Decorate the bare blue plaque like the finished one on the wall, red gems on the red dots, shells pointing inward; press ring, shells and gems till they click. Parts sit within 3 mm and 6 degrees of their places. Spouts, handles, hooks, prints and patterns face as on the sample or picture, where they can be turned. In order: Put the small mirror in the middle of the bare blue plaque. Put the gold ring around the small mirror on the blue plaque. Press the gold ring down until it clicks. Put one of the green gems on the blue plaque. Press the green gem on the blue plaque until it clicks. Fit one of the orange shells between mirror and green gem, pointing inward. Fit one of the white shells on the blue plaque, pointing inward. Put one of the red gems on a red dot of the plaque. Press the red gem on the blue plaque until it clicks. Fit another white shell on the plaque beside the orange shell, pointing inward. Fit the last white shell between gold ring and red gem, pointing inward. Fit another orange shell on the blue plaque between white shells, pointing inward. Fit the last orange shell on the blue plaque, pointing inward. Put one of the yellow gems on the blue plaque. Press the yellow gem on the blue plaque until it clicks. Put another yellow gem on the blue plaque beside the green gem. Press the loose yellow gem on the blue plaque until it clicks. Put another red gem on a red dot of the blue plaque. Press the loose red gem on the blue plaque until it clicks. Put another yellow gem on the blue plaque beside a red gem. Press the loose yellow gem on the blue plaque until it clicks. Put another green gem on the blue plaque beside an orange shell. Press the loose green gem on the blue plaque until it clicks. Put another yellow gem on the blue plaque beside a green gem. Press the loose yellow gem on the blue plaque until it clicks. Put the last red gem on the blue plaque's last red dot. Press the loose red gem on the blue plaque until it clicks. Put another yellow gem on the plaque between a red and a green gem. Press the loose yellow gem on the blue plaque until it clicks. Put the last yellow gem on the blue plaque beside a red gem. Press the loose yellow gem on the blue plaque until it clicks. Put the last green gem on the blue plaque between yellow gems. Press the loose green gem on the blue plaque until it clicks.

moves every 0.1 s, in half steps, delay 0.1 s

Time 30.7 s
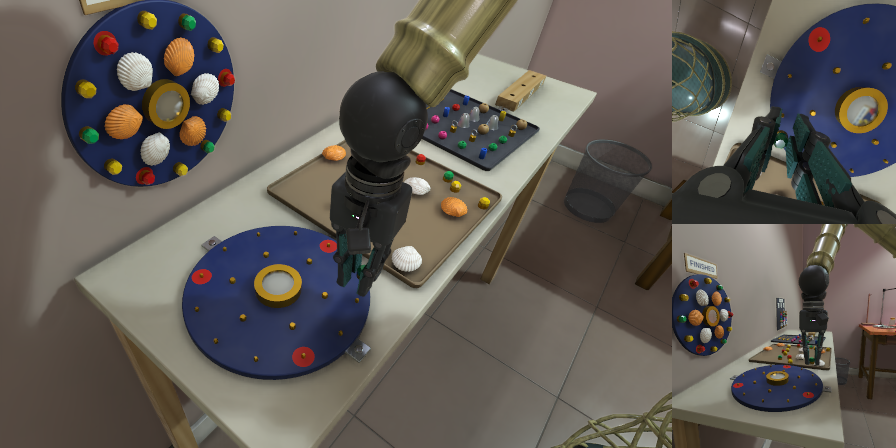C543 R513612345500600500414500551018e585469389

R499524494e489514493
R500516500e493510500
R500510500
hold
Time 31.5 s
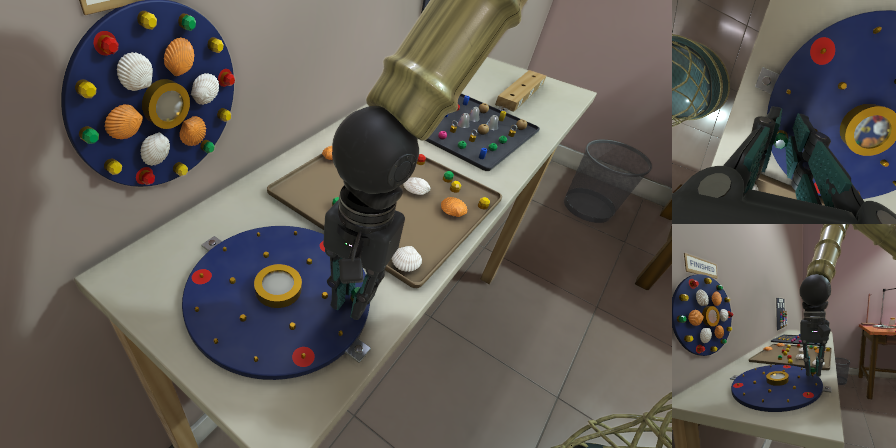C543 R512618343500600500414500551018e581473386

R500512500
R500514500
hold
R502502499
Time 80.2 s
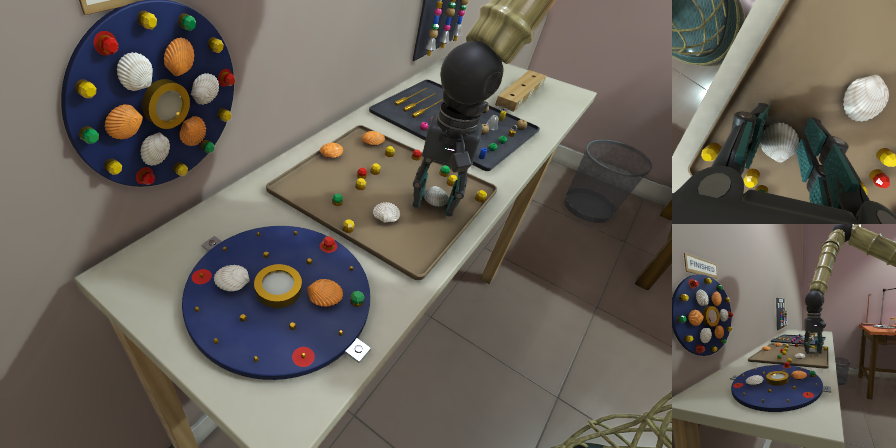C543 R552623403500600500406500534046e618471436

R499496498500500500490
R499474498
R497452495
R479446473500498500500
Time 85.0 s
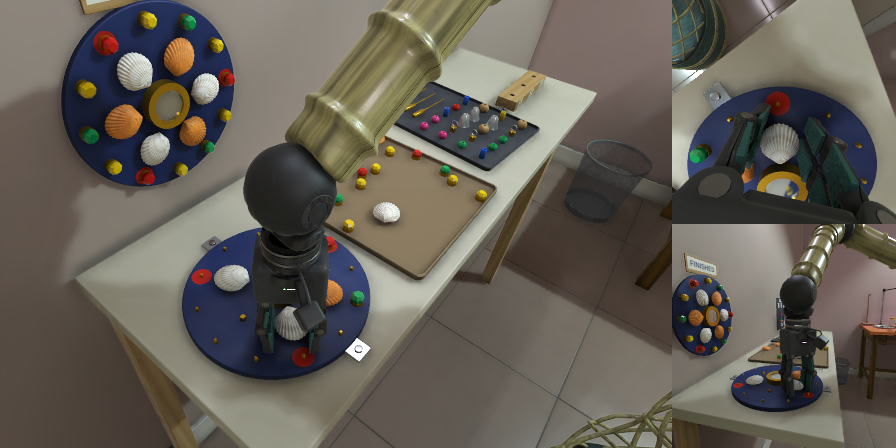C543 R492622330500600500400500497045e571494387

hold
R500490500500500500510
R500490500500500500506
hold
R500500500
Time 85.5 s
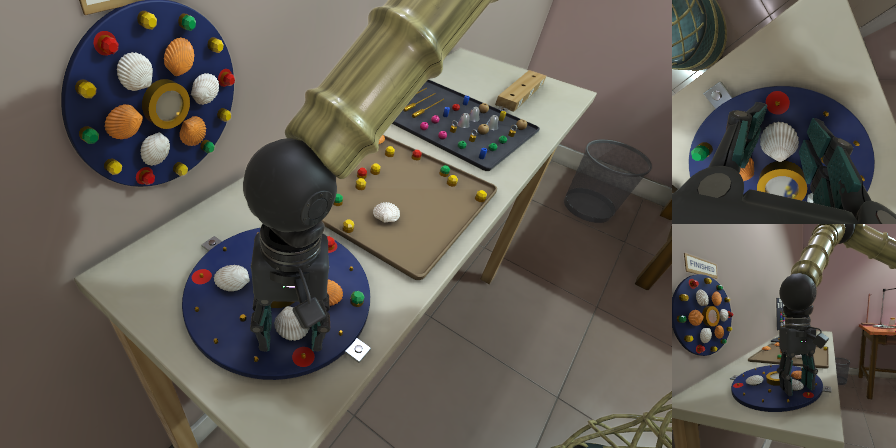C543 R492620330500600500400500497051e571494388

R500500500
R500484500
R505466504
R519458533500502500500
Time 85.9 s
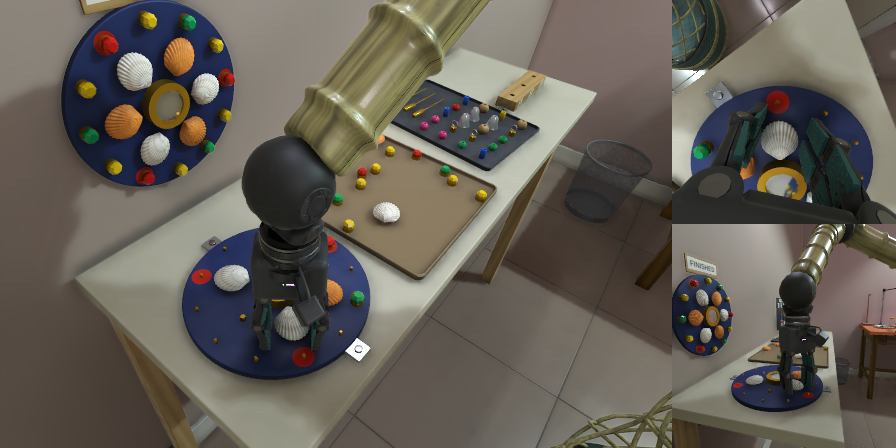C543 R492619330500600500400500497051e571493388

R536462565500506500506
R546472587500508500500e547460568
R552482592500508500500e550468573
R553492594500508500500e550474570
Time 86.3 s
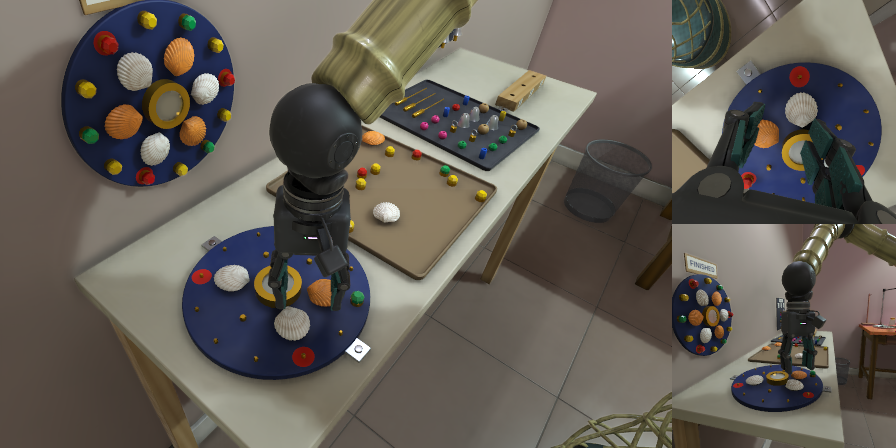C543 R498611342499600500400499501057e579484397

R553496594501510497500e550476566
R554498596501510497500e549482564
R551500595502510499500e553482562
R551506595500510500500
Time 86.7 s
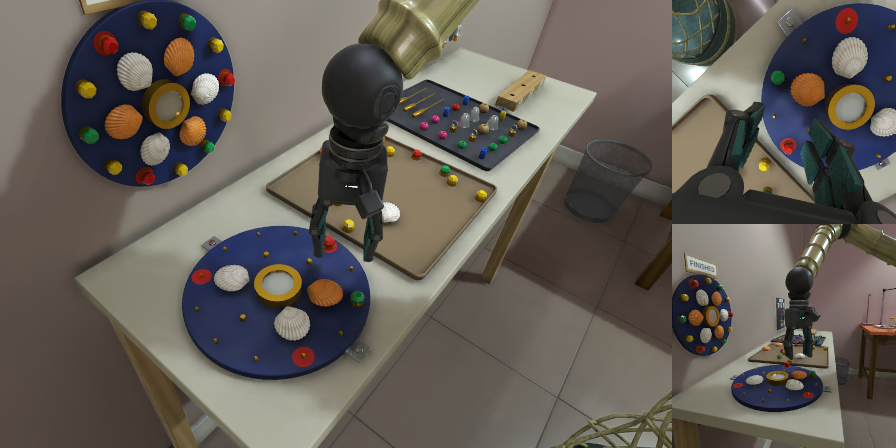C543 R510610363500600500400500508057e591478412

R551508595500508500500
R553512594501508497500
R551514591501510497500e549500555
R542518575502510499500e541504546
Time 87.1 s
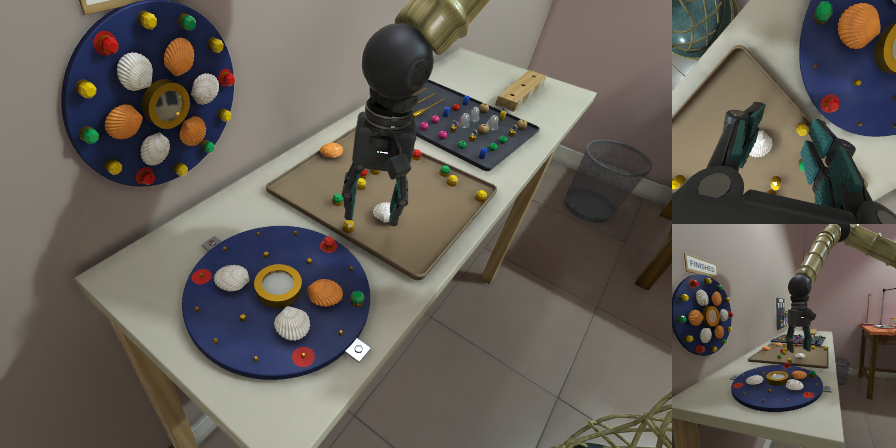C543 R522612384500600500401500514057e603476425

R533524557502508499500
R520522534502508499500
R510518517500506500500
R503510505
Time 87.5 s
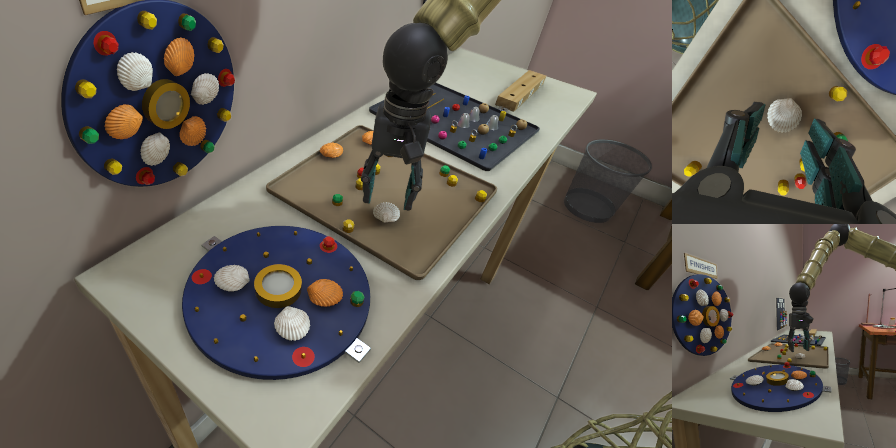C543 R529616397500600500402500521057e609477433

hold
hold
hold
hold
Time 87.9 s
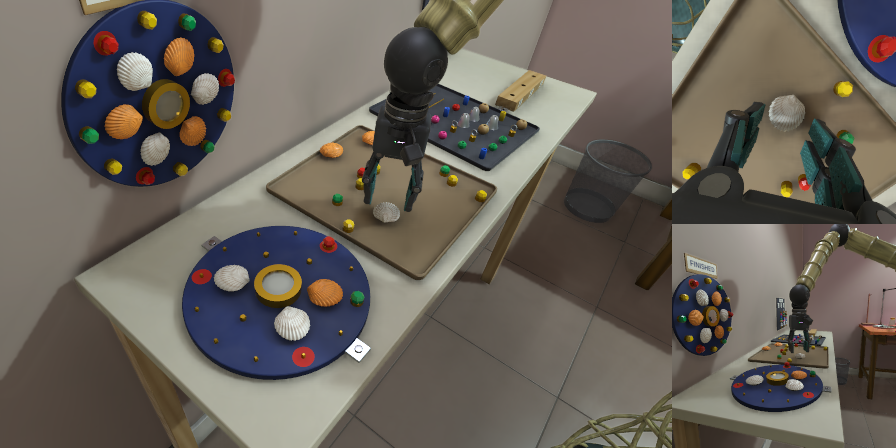C543 R530618398500600500402500522057e609478434

R502518499500502500496
R502534499
R502528499
R500510500
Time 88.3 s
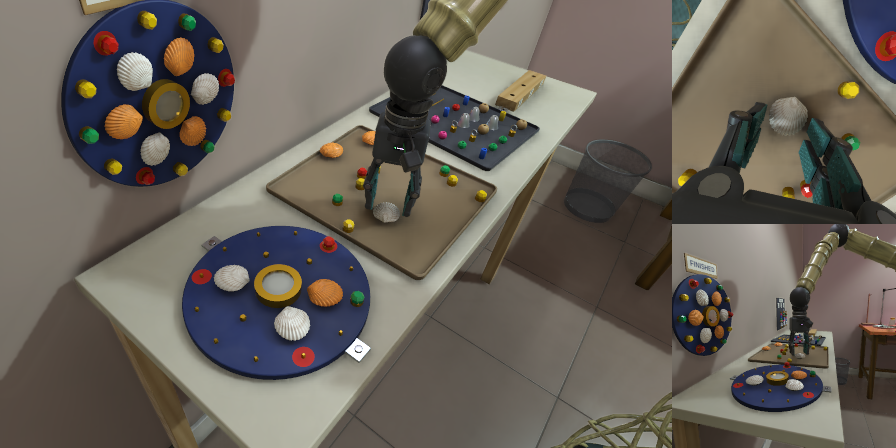C543 R530621398500600500403500523053e607479433

hold
R499500498
R499500498500500500460
R500500500500500500460
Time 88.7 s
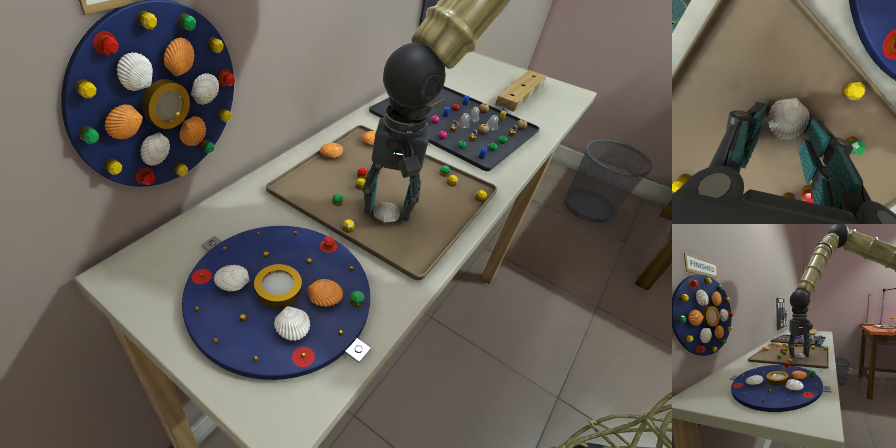C543 R530623398500600500403500523053e607480433

R500500500500500500460
R500500500500500500490
R500486500500500500490
R500460500500500500490
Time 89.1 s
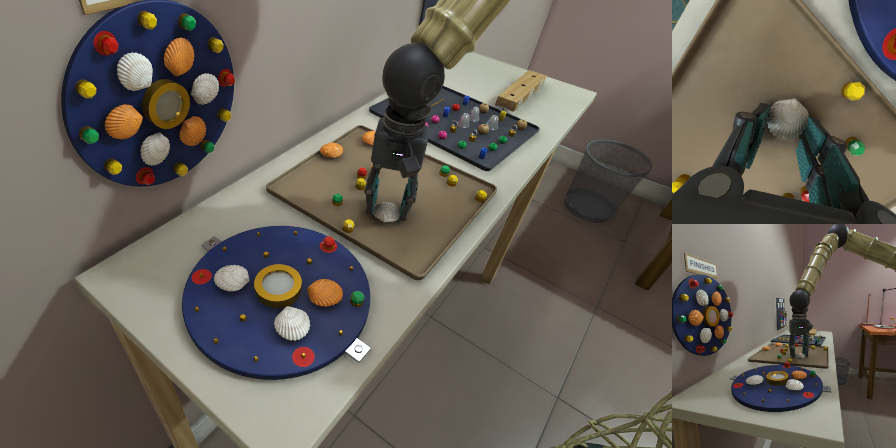C543 R530623398500600500403500523045e607480433

R489446485500502500500
R468448465502510499500e491480477
R448464447502518499500
R437478437500522500500
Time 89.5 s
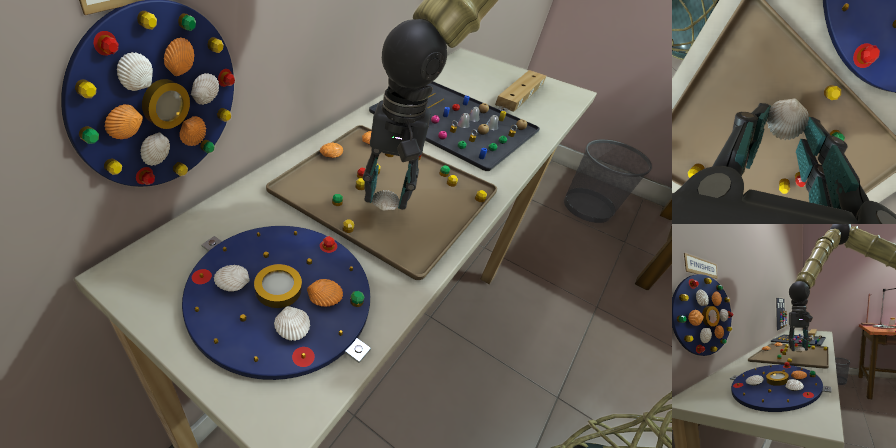C543 R527613395500600500403500526045e608476431

R435488434500524500500
R434494432500526500500
R433502433500528500500e443516438
R433510433500528500500e446522439
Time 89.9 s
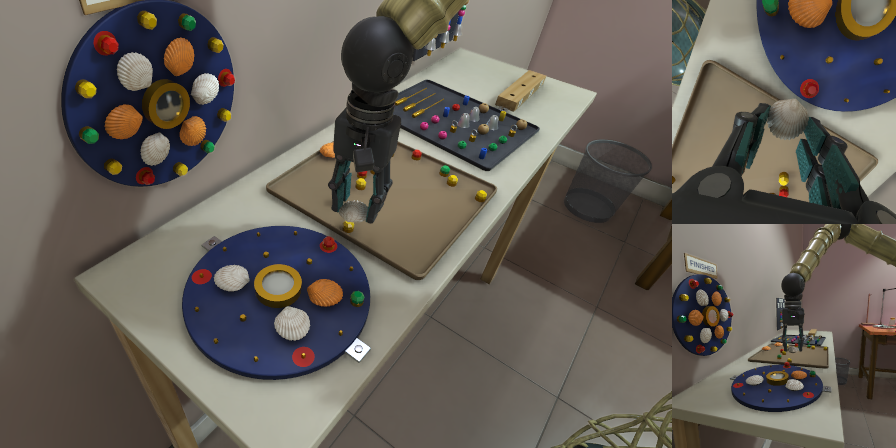C543 R513610381501600500410500543045e596475417

R442518441499524503500e450522443
R457522454499518503500e459522454
R474526471499512503500e472520472
R489526490
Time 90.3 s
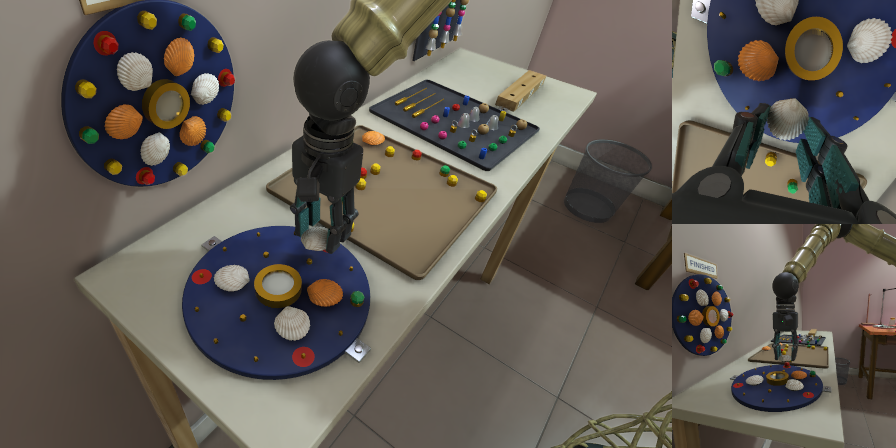C543 R500613368500600500419500559045e585480405

R498522501500502500500
R503514501
R502508499
hold
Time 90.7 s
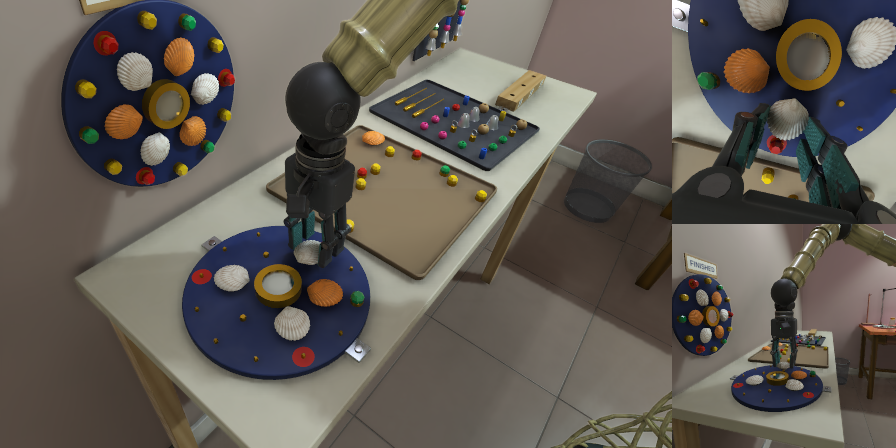C543 R499618367500600500421500561045e582484403

hold
hold
R500502500
R500504500500498500500
R500510500
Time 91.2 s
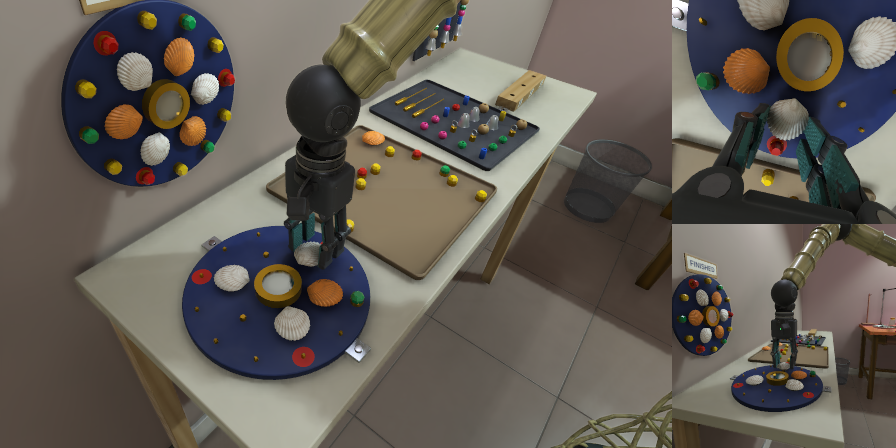C543 R499619367500600500421500561045e582484403

R500514500
hold
R500504500
hold
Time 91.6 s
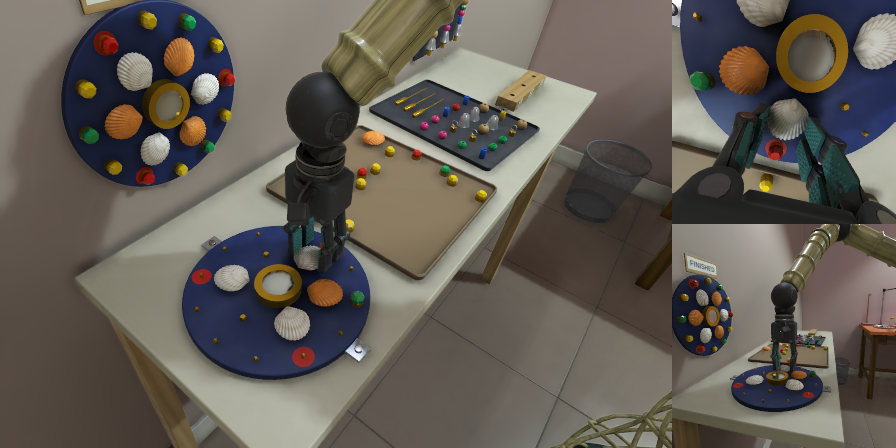C543 R499621367500600500420500560045e581485403

hold
R500522500
R500542500
R500546500
R500542500
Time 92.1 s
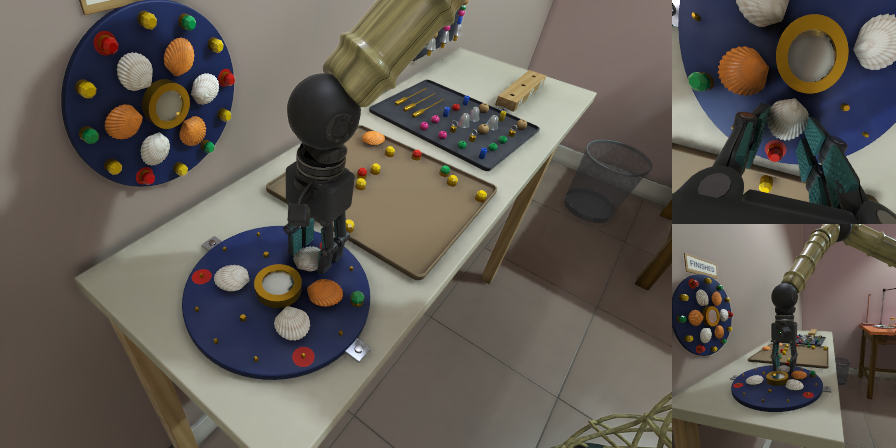C543 R499621367499600499420500560045e581486403

R501520502
R501494502
R501490502
hold
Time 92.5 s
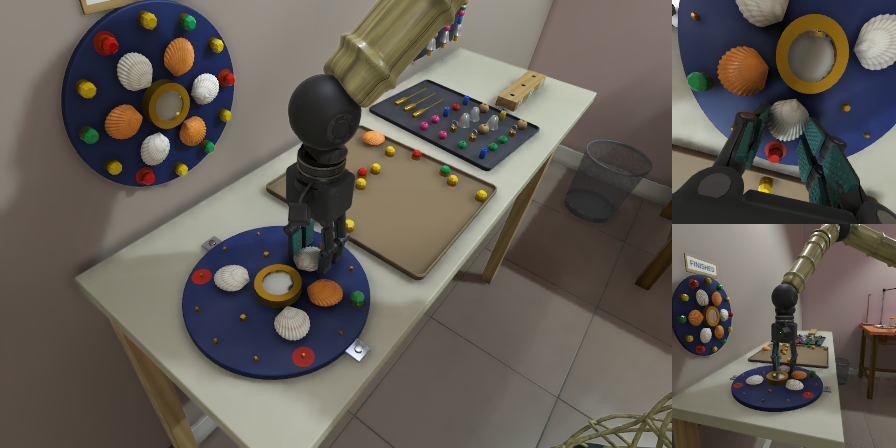C543 R498622367499600499420500560045e582485403

R500490500
hold
R500490500500500500510
R500490500500500500507
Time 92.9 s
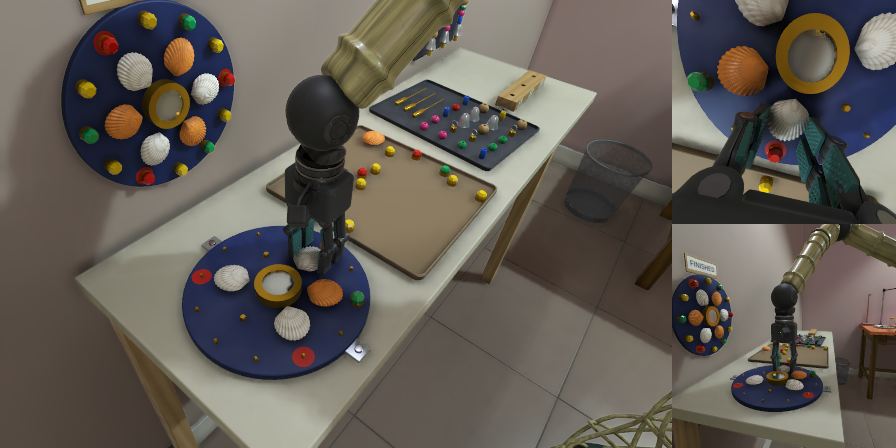C543 R498622367500600500420500560045e581485402

hold
hold
R500498500
R502482499e508494509
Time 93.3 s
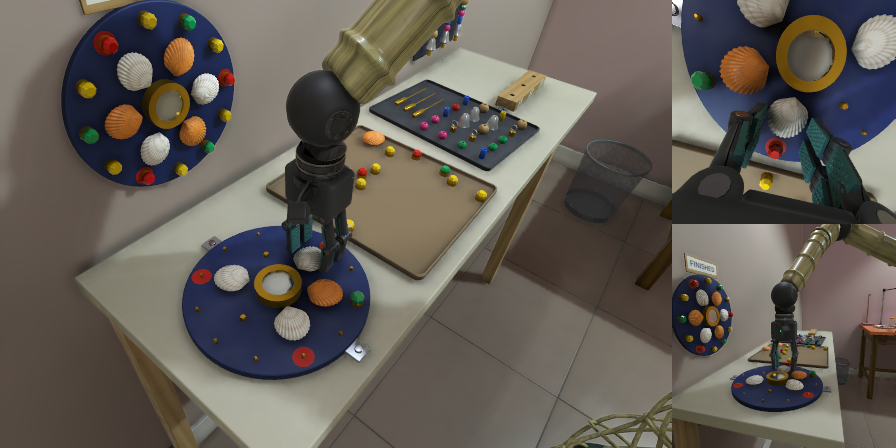C543 R498620367500600500420500560052e582484402

R503466505
R510458536
R520462569500502500505
R528474590500504500500
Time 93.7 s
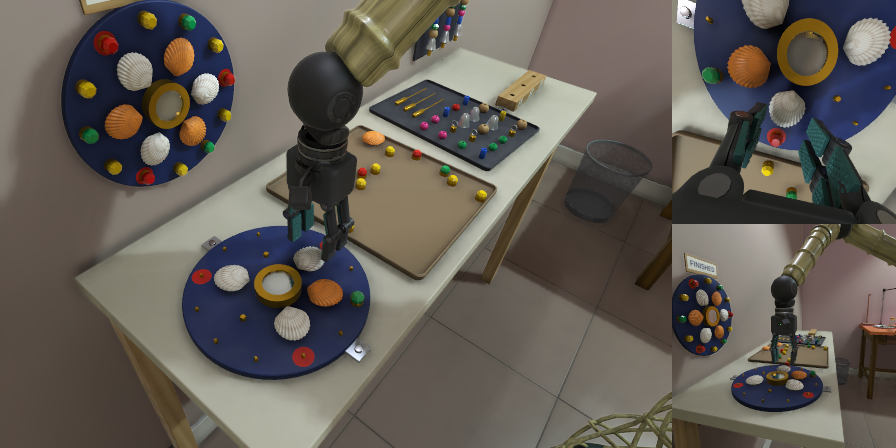C543 R499614370500600500420500560052e585481406

R531484600500504500500e547492565
R530490603500504500500
R529494604500506500500
R529496601
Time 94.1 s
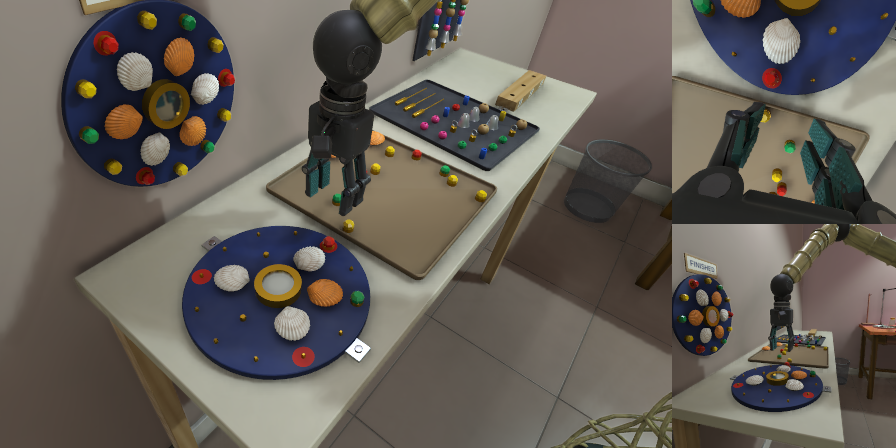C543 R506610391499600500422500563057e596478419

R531500600501504497500e544506555
R530502603502506499500e544510555
R530504603
R529504601500504500500
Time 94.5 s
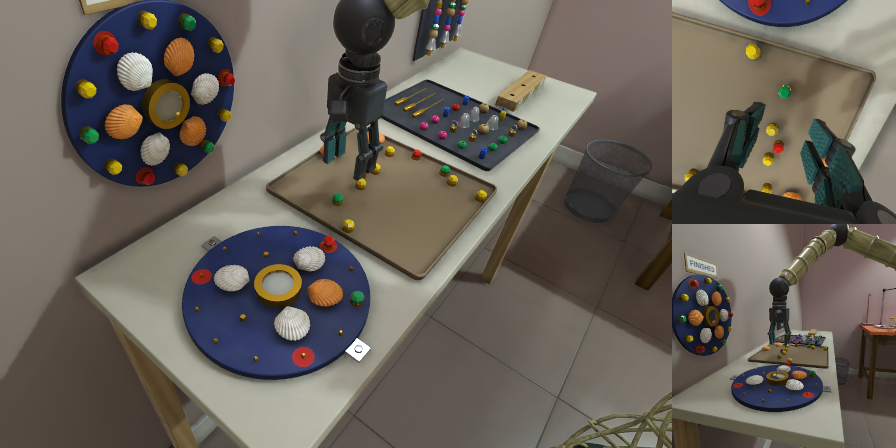C543 R513610414500600500425500566057e606479432

R529506601500506500500
R529512601502506499500e541520546
R530516598502504499500
R525520583502504499500
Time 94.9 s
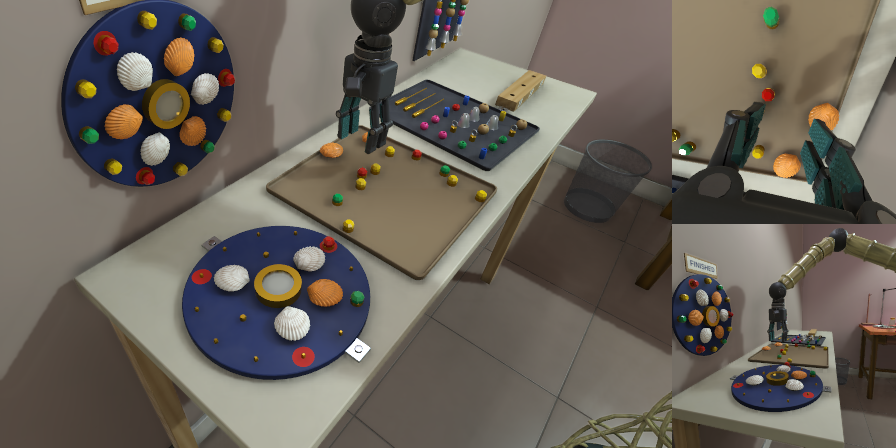C543 R520612436500600500427500569057e615483442

R518520562502504499500
R512520537502504499500
R506518518501504502500
R503510505
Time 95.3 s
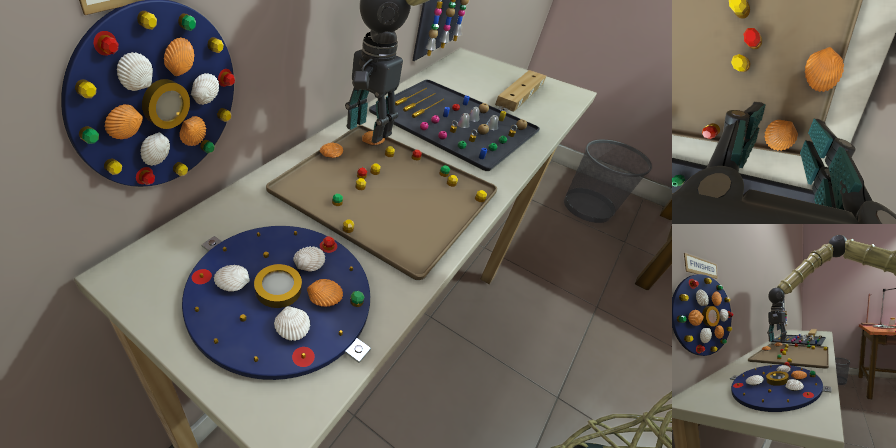C543 R524616450500600500429501571057e620487448

hold
hold
R499498498
hold
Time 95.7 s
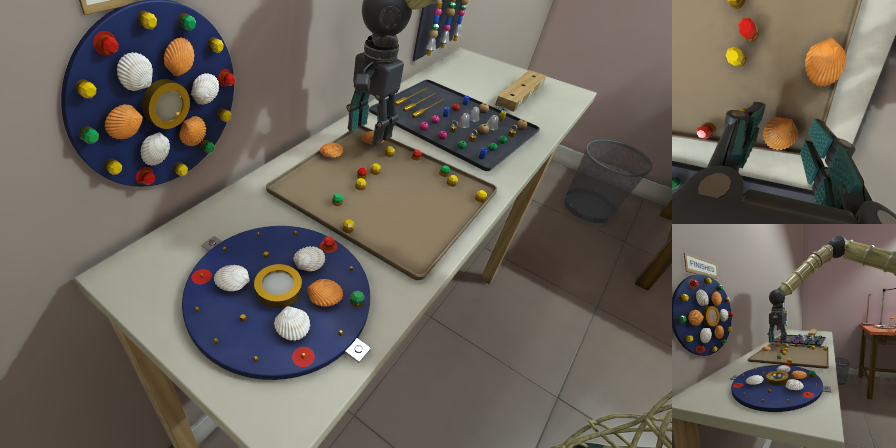C543 R524618451500600500430500571057e620488448

hold
R499518498500500500496
R498532497
R499526498
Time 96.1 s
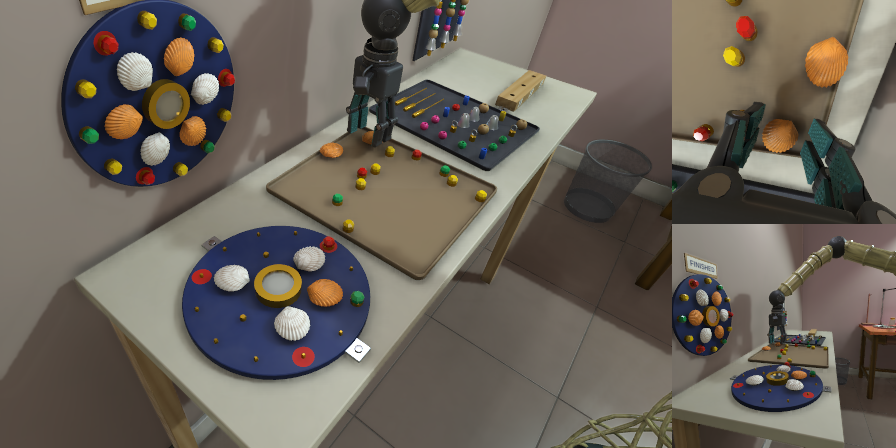C543 R524620451500600500430500571053e619488448

R502512499
hold
R501498497
R499498498500500500460
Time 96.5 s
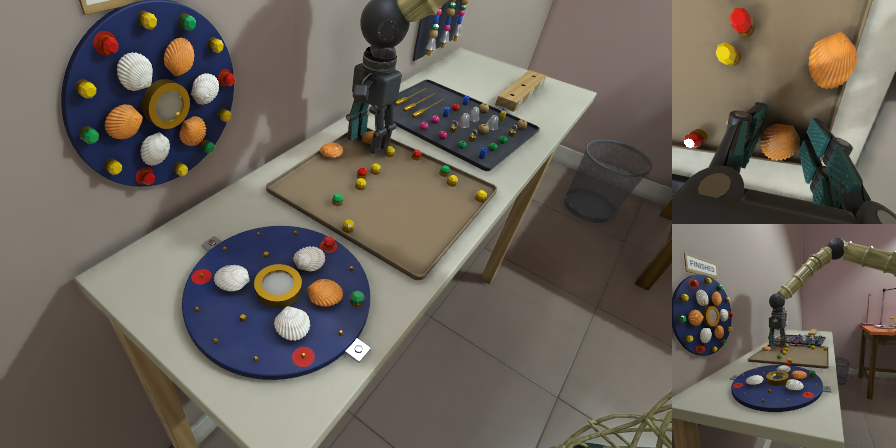C543 R524623451500600500430500571053e618490448

R499500498500500500460
R500500500500500500460
R500500500500500500490
R499496498500500500490
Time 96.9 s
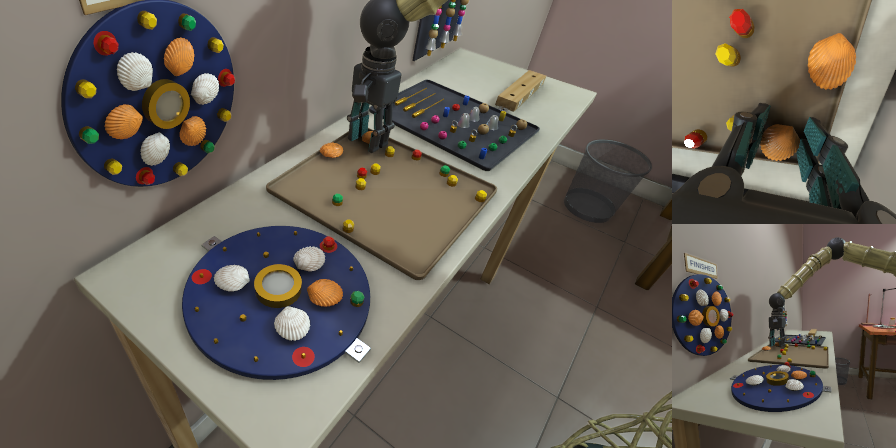C543 R524623451500600500430500571046e618490448

R501474497500500500490e511490503
R497452495500498500500e517480502
R482448473500492500500e500478488
R462458448500486500500e479484475
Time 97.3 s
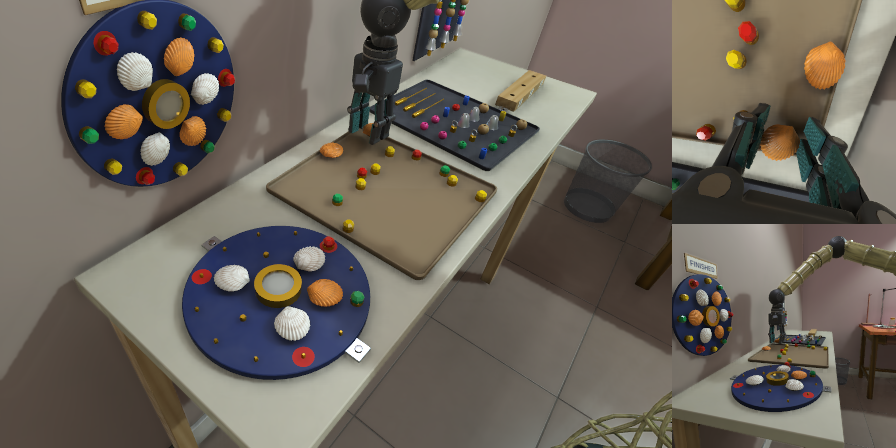C543 R523616450499600500429500570045e620488448

R448476431502480499500e460494468
R444488424502476499500e452504466
R444496424500474500500
R441500423498472501500
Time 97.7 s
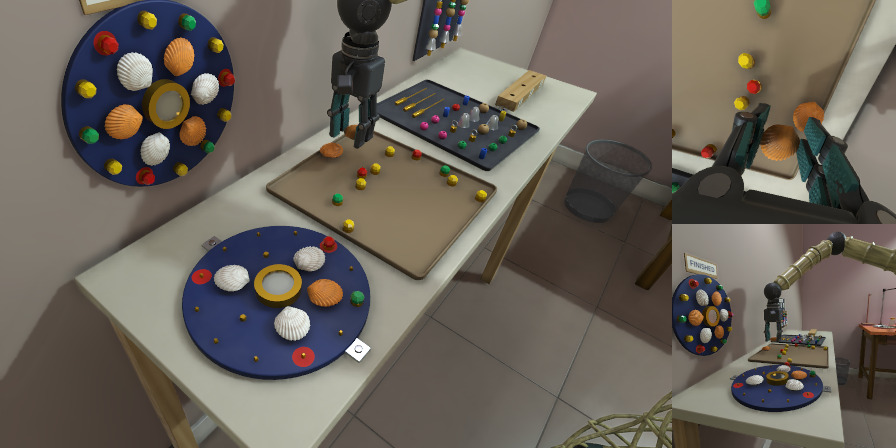C543 R512611435500600501419500558045e612486442

R442506421498472501500
R445512426500474500500
R457520439501478502500
R470528457499484503500e469528483
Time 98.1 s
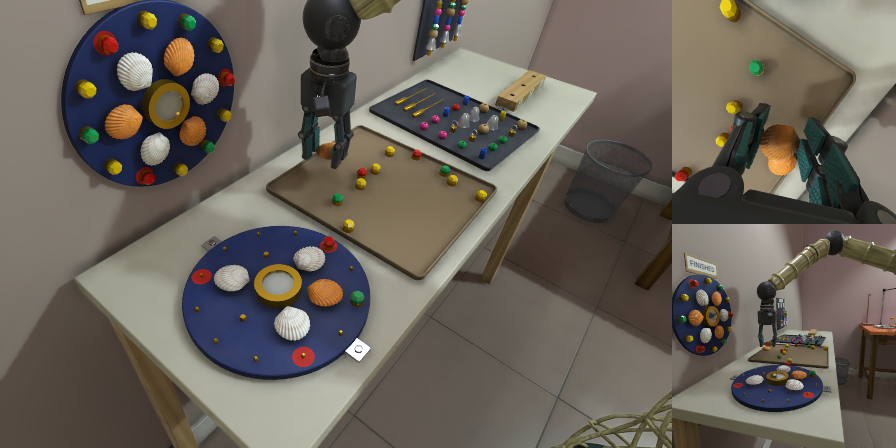C543 R500613419501600500409501541045e600490433

R485536479498492501500e479532496
R495538496e487526501
R500530500e492518502
R502520499
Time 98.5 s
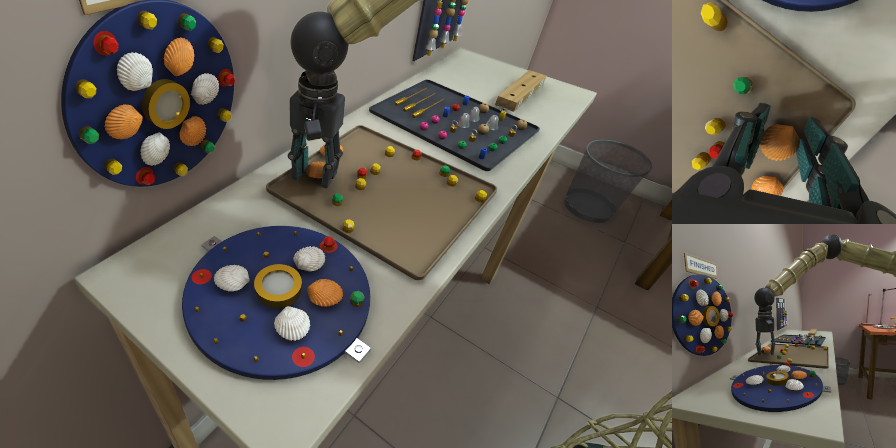C543 R497621416500600500407500536045e595496431

R501510497
hold
hold
hold
R500502500500498500510
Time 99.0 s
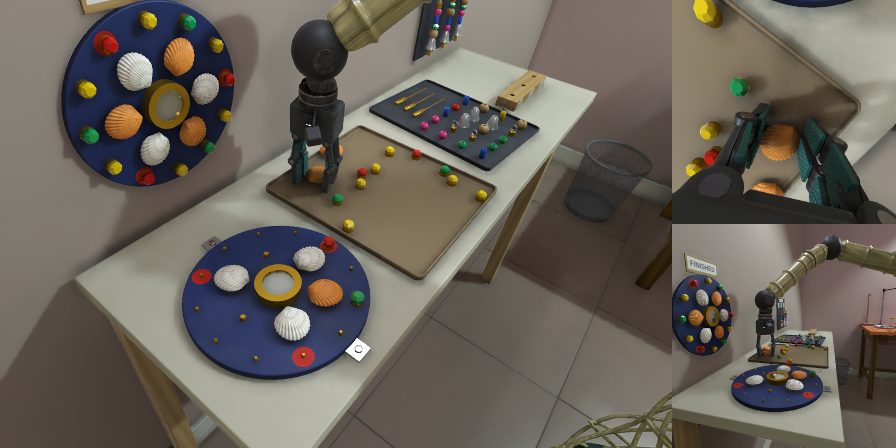C543 R497623415500600500407500536045e594497431

R500502500500498500508
hold
hold
R502484499
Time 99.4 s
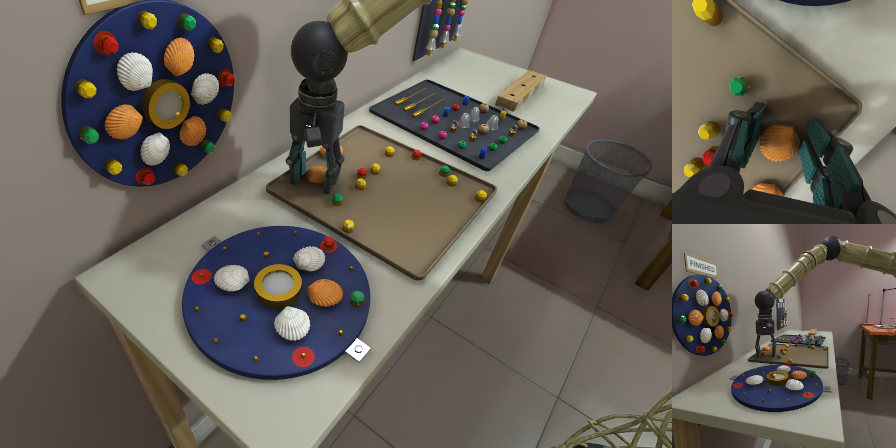C543 R497623415500600500406500535054e594498431

R500458500
R506454510500508500500
R518476531500520500500
R521500539500528500503
